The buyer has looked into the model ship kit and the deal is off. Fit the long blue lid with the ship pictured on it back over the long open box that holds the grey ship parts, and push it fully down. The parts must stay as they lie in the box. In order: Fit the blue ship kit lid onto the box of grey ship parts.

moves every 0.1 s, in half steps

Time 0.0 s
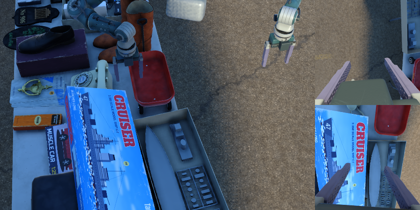C552 R461836546500600500598500518080e418779581 L602827555500600500402500482080e620765607

hold
R493494496499496501500 L487498491499504501500
R483488492500490503500 L465496479496508502500
R467478486500484506500 L439494463493514505500
R454470482500478508500 L417492454490520505500
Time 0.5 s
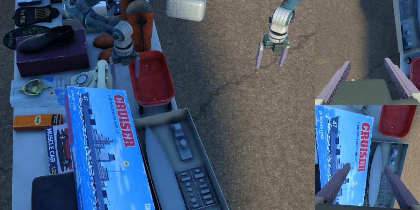C552 R456833544497600500597503526080e417776581 L593826549498600497401497489080e618768603

R448464479499474510500 L403490449488524508500
R447464478498472511500 L396490448488524508500
R445464477498472511500 L393490451488524508500
R444462475500472511500 L389490455488526508500
R444462475500470511500 L389490461486526509500
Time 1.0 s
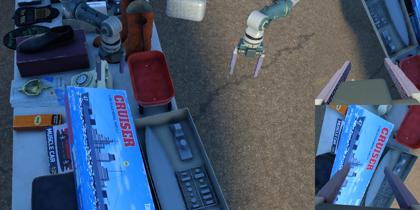C552 R442823539488599497587512548080e412766581 L566823537490599488401491512080e608774588

R444462475499470513500 L388490465486526509500
R444460475498470511500 L385490468486528509500
R444460475499468513500 L384490472486528509500
R444462475499468513500 L386490476485530511500
R444462475499466513500 L385490481485530511500
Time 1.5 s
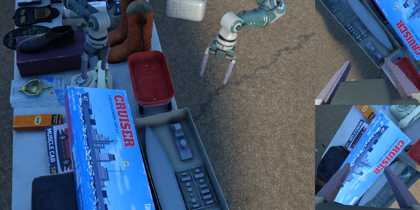C552 R428813533479597492568521570080e409755583 L537821531478596480408487538080e594778577

R442460474499466513500 L382492484485530511500
R444460475499464513500 L381492488483530509500
R445462474498464514500 L382492492483532509500e439500474
R448464477498464514500 L384494496482532511500e443498480
R451466477498462514500 L388496500484534512500
